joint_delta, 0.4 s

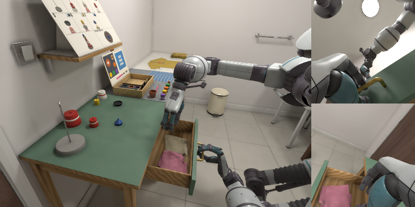R joints 118 36 -78 112 84 -63 6, 665 58 893, -1 -1 -100, 35 94 -1, 34, tips 21 31 153, 30 85 155, 6 85 154. L joints 59 34 -92 108 -113 -98 103, 510 9 717, 99 1 17, 17 0 -99, 15, tips 21 -41 153, 30 -76 155, 6 -77 154. Torso joints 286. Base. Camera 611 691 1359, 19 -85 -49, -97 -24 3

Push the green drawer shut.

R522502500495460487596501t500500500m500499500 L527493515474531512524488t501492498i500507498m500503499 B500500500
